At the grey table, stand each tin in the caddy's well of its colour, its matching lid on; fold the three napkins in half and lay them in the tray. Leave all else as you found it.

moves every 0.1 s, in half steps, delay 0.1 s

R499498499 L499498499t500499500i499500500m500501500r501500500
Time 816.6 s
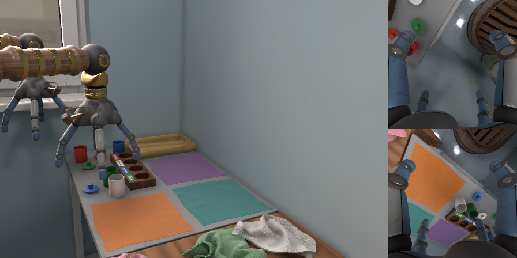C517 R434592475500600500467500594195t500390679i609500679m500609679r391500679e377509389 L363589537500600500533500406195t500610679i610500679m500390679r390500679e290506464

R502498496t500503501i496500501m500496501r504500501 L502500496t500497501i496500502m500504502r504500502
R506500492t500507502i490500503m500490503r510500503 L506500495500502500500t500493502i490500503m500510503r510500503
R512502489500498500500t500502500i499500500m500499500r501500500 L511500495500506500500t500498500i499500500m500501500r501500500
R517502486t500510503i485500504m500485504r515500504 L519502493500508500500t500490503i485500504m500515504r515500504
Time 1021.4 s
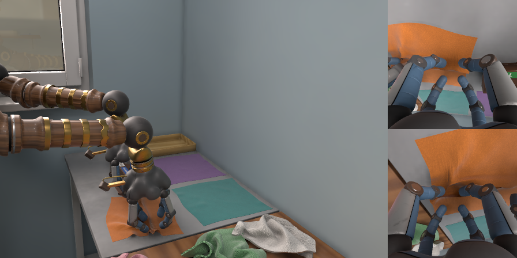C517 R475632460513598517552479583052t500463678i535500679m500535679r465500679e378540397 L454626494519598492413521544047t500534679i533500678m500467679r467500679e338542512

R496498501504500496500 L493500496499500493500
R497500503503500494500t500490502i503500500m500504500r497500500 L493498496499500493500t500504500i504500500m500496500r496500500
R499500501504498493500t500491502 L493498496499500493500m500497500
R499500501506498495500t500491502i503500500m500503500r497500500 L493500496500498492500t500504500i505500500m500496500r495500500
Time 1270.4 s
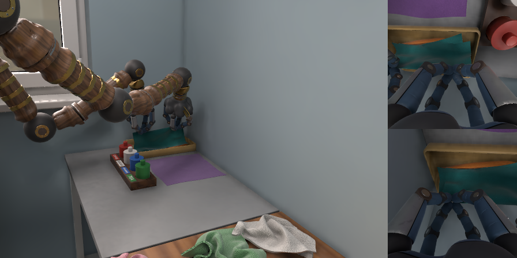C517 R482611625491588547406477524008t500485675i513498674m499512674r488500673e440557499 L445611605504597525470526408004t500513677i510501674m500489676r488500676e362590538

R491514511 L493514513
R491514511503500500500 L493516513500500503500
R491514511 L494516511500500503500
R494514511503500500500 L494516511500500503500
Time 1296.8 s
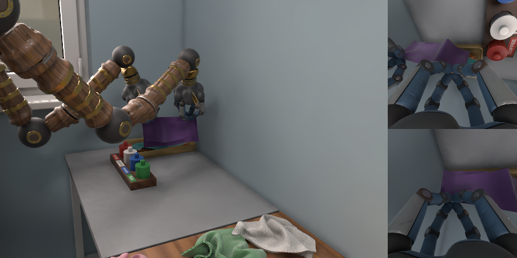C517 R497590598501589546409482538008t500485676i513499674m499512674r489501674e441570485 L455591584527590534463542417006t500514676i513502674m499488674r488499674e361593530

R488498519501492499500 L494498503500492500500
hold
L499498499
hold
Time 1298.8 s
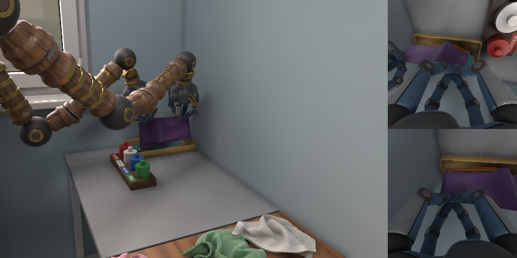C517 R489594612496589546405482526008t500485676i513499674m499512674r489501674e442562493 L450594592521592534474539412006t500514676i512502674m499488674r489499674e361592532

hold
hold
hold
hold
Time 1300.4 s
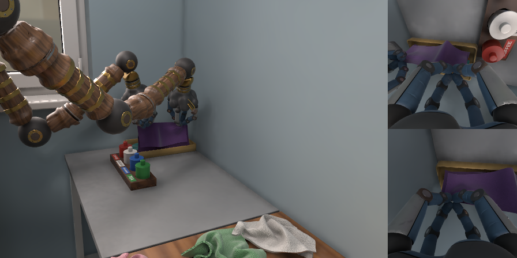C517 R488601611495589545405482526008t500485676i513499674m499512674r489501674e440565492 L450599589518594530473534410006t500514676i512502674m499488674r489499674e360593531

R499514499 L496508501
R496512504 L496508507500500503500
R494510508500498503500 L494510511498500504500
R493510510 L491510514498500504500
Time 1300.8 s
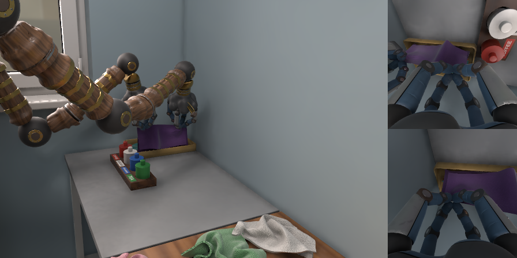C517 R488605612494590544405481526008t500485676i513499674m499512674r489501674e440564492 L449601591516595528472532409006t500514676i512502674m499488675r489499674e360592532

R493508513 L490508515498500504500
R490506512 L490506515498498504500
R491504511503500500500 L491506514501498504500
R493506510 L493508513501500504500
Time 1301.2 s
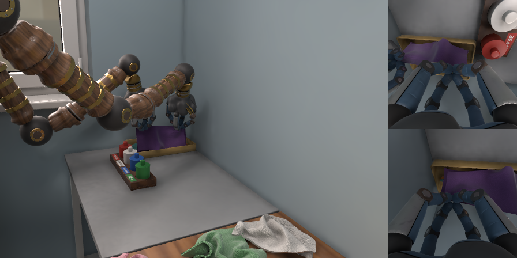C517 R486607615493589544405480525008t500485676i513499674m499512674r489501674e440563494 L447603595512595528472530409006t500514676i512502674m499488675r489499674e361592533

R496504507 L494508508500500503500
R497502503 L497506503500500503500
R499506496 L502508496
R502506490 L503508489499500501500
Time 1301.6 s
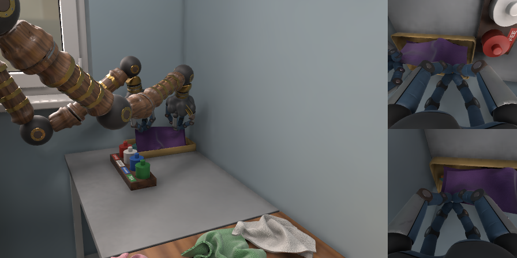C517 R485609616493589544405480525008t500485676i513499674m499512674r489501674e440562494 L447606596510596528471529409006t500514676i512502674m499488675r489499674e361592534

R505504487 L505506485
R506502486 L508504482
R506502486499500499500 L506504483497500500500
R503500489 L505502487
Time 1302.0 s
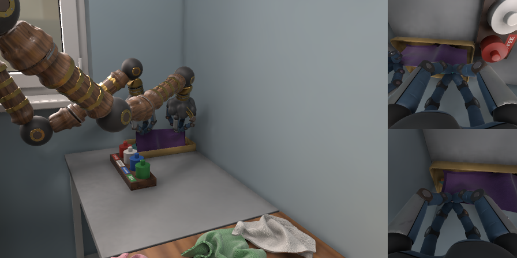C517 R487610614493589544405480525008t500485676i513499674m499512674r489501674e440564493 L448607593510596527471528409006t500514676i512502674m499488675r489499674e361592533

R502498493
L500500497
hold
hold
hold
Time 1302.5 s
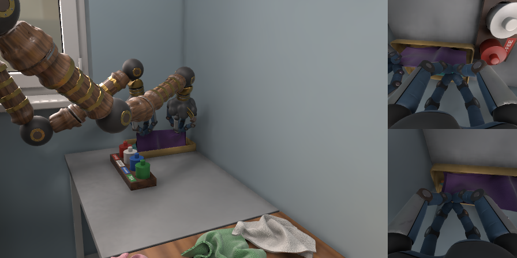C517 R487610613494590544405481525008t500485676i513499674m499512674r489501674e440564492 L449608592510596526471527408006t500514676i512502674m499488675r489499674e361592533

hold
R497500503 L497498503
R494500508 L494500508
R491500514501500501500 L491502514
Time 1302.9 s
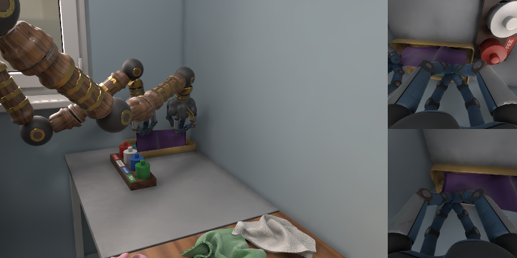C517 R487610614493590544405481525008t500485676i513499674m499512674r489501674e440563493 L448608593510596526471527408006t500514676i512502674m499488675r489499674e361592533

R490502518 L488504519500500503500
R488506519503500500500 L488506525498500504500
R488508522503500500500 L488508525
R488510522503500500500 L488510522498500504500
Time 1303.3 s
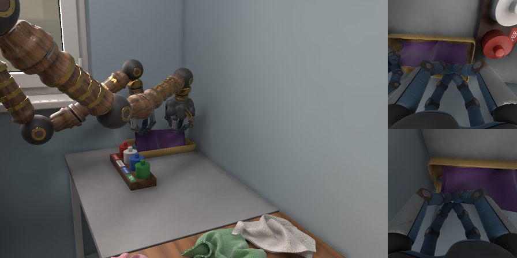C517 R484612619493589545405479525008t500485676i513499674m499512674r489501674e439561496 L446610599508597525470526408006t500514676i512502674m499488675r489499674e361592535

R488510519504500502500 L488512522498498504500
R490512518 L489512524498498504500
R491514517 L489512521498500504500
R490514515503500500500 L491514520
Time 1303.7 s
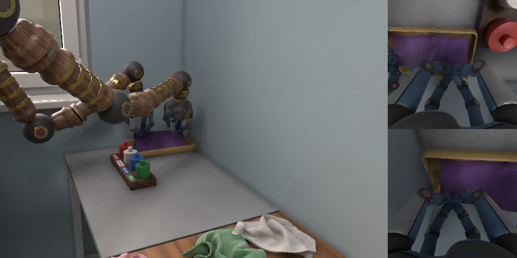C517 R482615624492588546406478525008t500485676i513499674m499512674r489501674e439558499 L443613604504597523470523407006t500514676i512502674m499488675r489499674e362591537

R491512514 L491516517500500503500
R493510510501500501500 L493512510
R494506505501500501500 L497508506499500501500
R497502500
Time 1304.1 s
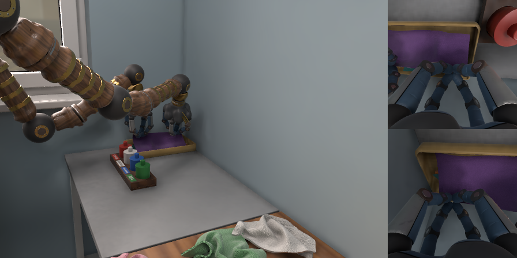C517 R481618627491588547406477524008t500485676i513499674m499512674r489501674e439556500 L442616607503598522470522407006t500514676i512502674m499488675r489499674e361591538

L499498499
hold
hold
L500498497
hold
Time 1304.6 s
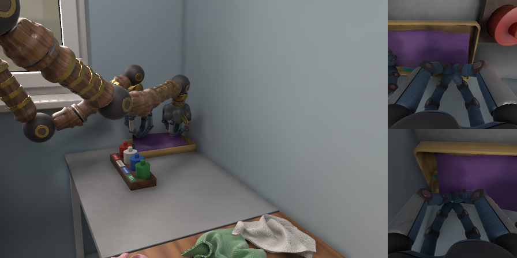C517 R481618627491588547406477524008t500485676i513499674m499512674r489501674e439556500 L442616607503598522470522407006t500514676i512502674m499488675r489499674e361591538

L502498496
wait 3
R500498497 L499500499
R499500499 L500502500
R497502500 L499504501501500501500
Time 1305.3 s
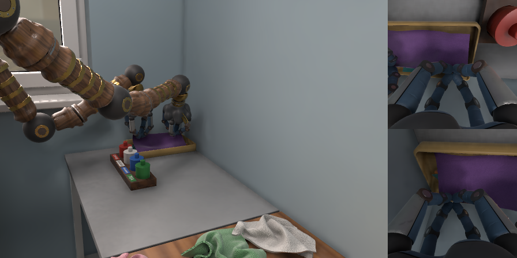C517 R481618627491588547406477524008t500485676i513499674m499512674r489501674e439556500 L442617607503598522470522407006t500514676i512502674m499488675r489499674e361591538

R497504503503500500500 L497504503
R497504503 L496506504
R497506503501500501500 L496508504501500501500
R497504503 L497508506
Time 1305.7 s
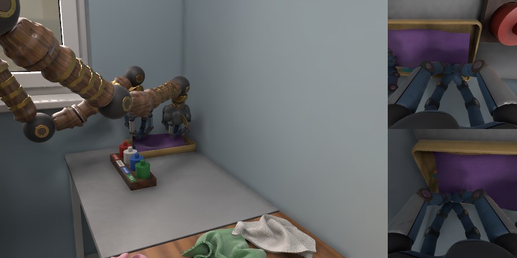C517 R480620628491587548406477524008t500485676i513499674m499512674r489501674e439555501 L442618608502597522469522407006t500514676i512502674m499488675r489499674e361591538

R497504503503500500500 L498506504501500501500
R497506503 L498506504503498503500
R497506503501500501500 L498506504
R497504503503500503500 L497506506503500503500
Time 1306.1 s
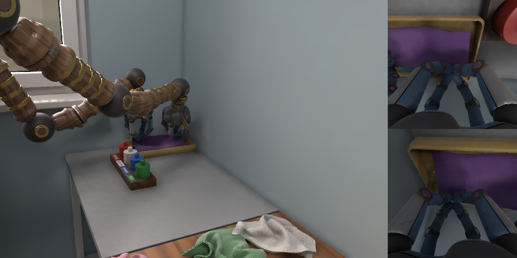C517 R480622630490586549406476524008t500485676i513499674m499512674r489501674e439553502 L441620610500597524470523407006t500514676i512502674m499488675r489499674e361591539

R497504503504500502500 L496506504
R497504503 L497506503503500503500
R497504500503500500500 L497506506503500503500
R499502501504500502500 L497506506504500504500
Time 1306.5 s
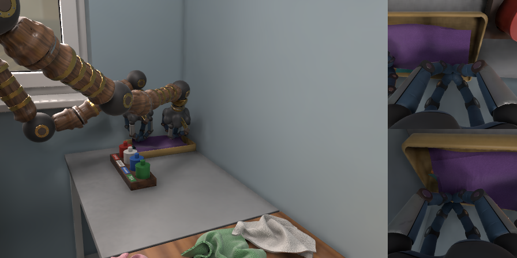C517 R479623632489585551406474523008t500485676i513499674m499512674r489501674e439553503 L440622612498597525469523408006t500514676i512502674m499488675r489499674e361591539

R497504503 L498506504504500504500
R497502503504500502500 L498506504504500504500t500495498m501507497
R499502501504500502500 L498504504504498504500
R500500500 L500502503i494499497
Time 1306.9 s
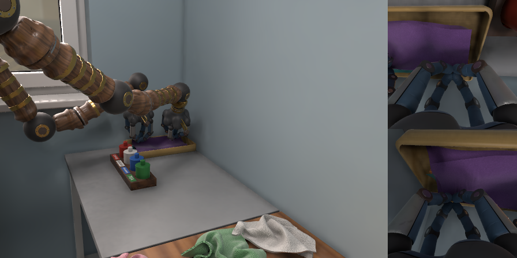C517 R479625633488584553407472522008t500485676i513499674m499512674r489501674e439552503 L440624614494596528469525408006t500514676i513501675m499488675r488499674e362590539

R499498499501498501500 L500502500501500501500r507501497
R497498497 Lt500495497m501508496
Li493498496
R499498496 Lt500494497r507501496
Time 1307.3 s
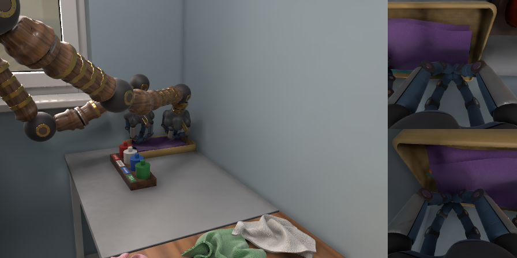C517 R479625634487583554407471521008t500485676i513499674m499512674r489501674e440551504 L440625614493596529469525408006t500514676i513502675m499488675r489499675e362590539

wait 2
Lr508501496
hold
Ri495501498m501494497 Lr507501496
Rt500501500i499501500m501499500r500499500 Lt500498499i498498499m501503498r502501499
Rt500495502i506501503m501507503r492499503 Lt500505501i505498502m501495502r494501502
Rt500491503i510501504m501511504r488499505 Lt500509502i510498504m501490503r489501504
Ri510501504m500511504r488500505 Lt500509502i510499504m500489503r488501504
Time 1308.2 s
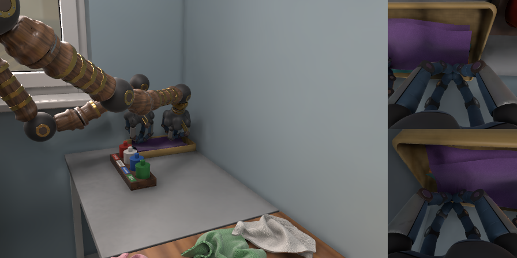C517 R479625634487583554407471521014t500482677i516499676m500516676r485500675e440551504 L440625614493596529469525408011t500516677i515500676m500485676r486500676e362590539

Rr493500502 Lt500505501m500493502r493500502
Rt500498500i504500501r496500501 Li503500501r497500501
Lt500501500r499500500
Rt500498500i502500500m500502500 L500498500t500502500i502500500m500498500r498500500
R496494498503500500500 L499496501501500501500
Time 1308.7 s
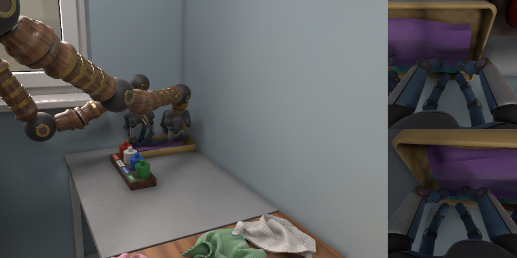C517 R479625634487583554407471521030t500475679i525500679m500524679r475500679e440551504 L440625614493596529469525408027t500524679i523500679m500477679r477500679e362590539

R496490501504500502500m500501500 L497492503504500502500
R497488503504500502500 L498488504504500502500
R498482504504500502500 L497486506504500502500
R496482501 L497484503504500502500
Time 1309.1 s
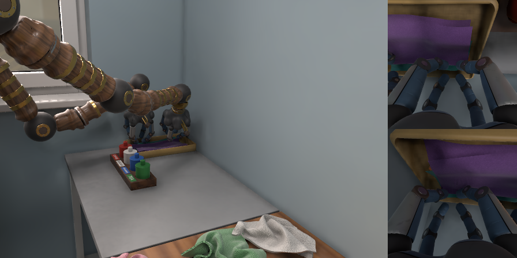C517 R478624635486582556407470521032t500474679i526500679m500526679r475500679e440551504 L439623616492595531468527409030t500525679i525500679m500475679r475500679e362590540

R499480499501500501500 L499482499504500499500
R499478496 L500480497506500497500
R500476494 L500480497506502495500
R500480494 L500482497504502493500
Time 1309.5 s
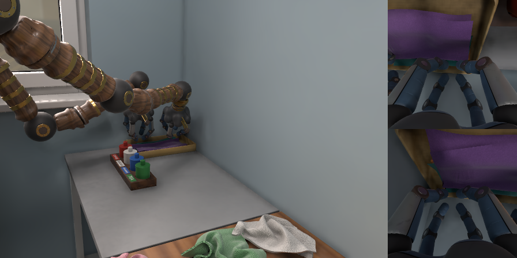C517 R478620636485581556407469520032t500474679i526500679m500526679r475500679e440552503 L439619616493594534468531410030t500525679i525500679m500475679r475500679e361590539

R500482497 L499484496503500494500
R500488497
L500496497
hold
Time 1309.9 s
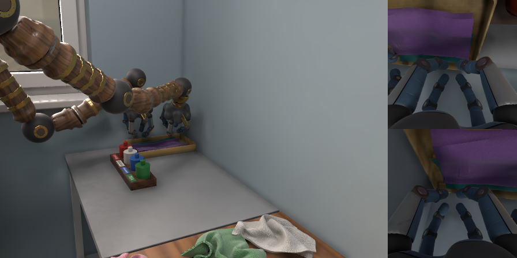C517 R478617635485581556407469520032t500474679i526500679m500526679r475500679e440552503 L439617616497593536469533411030t500525679i525500679m500475679r475500679e360591538

hold
R500490494 L500492494
R500484492499500499500 L502486490501500499500
R502480487 L505482487502502496500
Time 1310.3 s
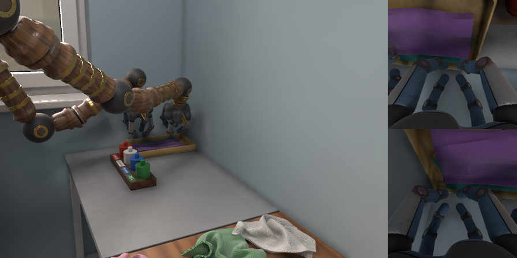C517 R479616635485581556407469520032t500474679i526500679m500526679r475500679e440552503 L440616616497593536469533411030t500525679i525500679m500475679r475500679e361591538

R503476483499500499500 L505478485502502493500
R506476480496500498500 L505476482500500492500
R506476480496500498500 L505478479499500493500
R506478480494500497500 L505482479499502496500
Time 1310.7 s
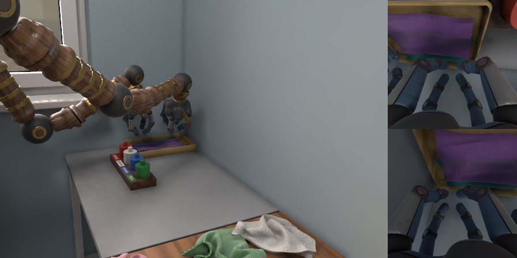C517 R480611632487583554407471521032t500474679i526500679m500526679r475500679e440555501 L441612612502593536470535411030t500525679i525500679m500475679r475500679e360592537

R506482478494500497500 L506486478499502496500
R508482476494500497500 L508486476497502494500
R506484475494500497500 L508488473497500494500
R508486473493500498500 L508488473495500494500
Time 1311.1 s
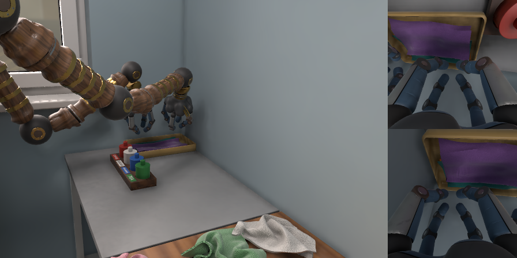C517 R482608627489585551406474523032t500474679i526500679m500526679r475500679e440557499 L443609608506593535471535411030t500525679i525500679m500475679r475500679e359592535

R509490472492500497500 L509490472495502494500
R509490472492500497500 L508492473495502494500
R508492473492502497500 L508494473493502496500
R508494479493502498500 L508494479494500497500
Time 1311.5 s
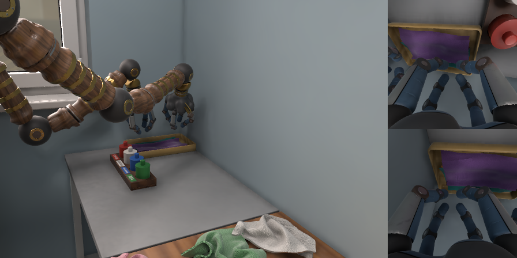C517 R484606622491589546406478525032t500474679i526500679m500526679r475500679e441558498 L445607602511595531471533410030t500525679i525500679m500475679r475500679e359593534

R505496485496500498500 L505496485497500497500
hold
hold
hold
